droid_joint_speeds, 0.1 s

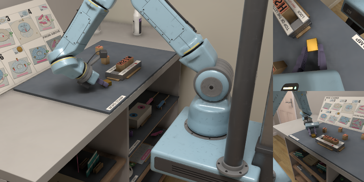R joints -8 39 17 109 -68 100 -44, 442 41 26, -38 -68 -63, -88 48 1, 28. Torso joints 534. Camera -181 1051 573, 40 -81 -44, -90 -44 0

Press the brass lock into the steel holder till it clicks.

[0.00, 0.00, 0.00, 0.00, 0.00, 0.00, 0.00, 1.00, 0.000]
